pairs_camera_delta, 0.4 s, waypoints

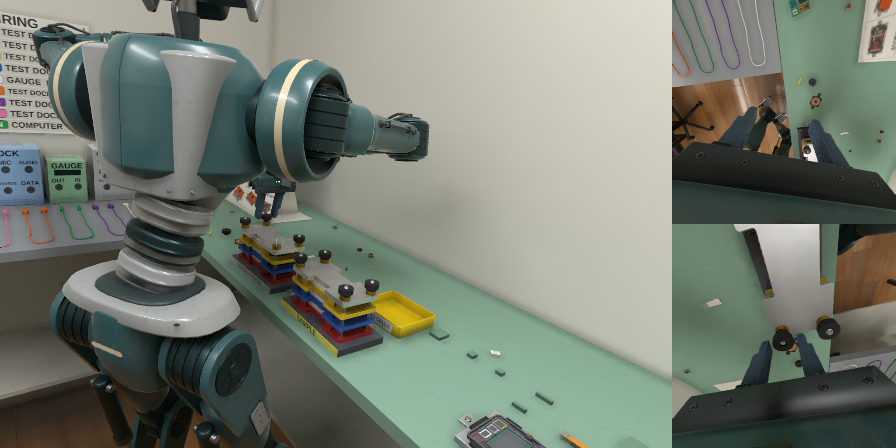R -182 -29 1121, -27 83 49, -80 9 -60, 36. L -394 -256 1174, -11 95 30, 95 2 30, 72. Base. Camera 1269, 11 -95 -29

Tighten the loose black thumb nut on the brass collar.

R: position x=+1 y=+0 z=+0 rotation rx=-2.9 ry=+0.4 rz=-2.1 grip=+1 | L: position x=+0 y=+0 z=+0 | base forward=+0 left=+0 turn_left=+0.0
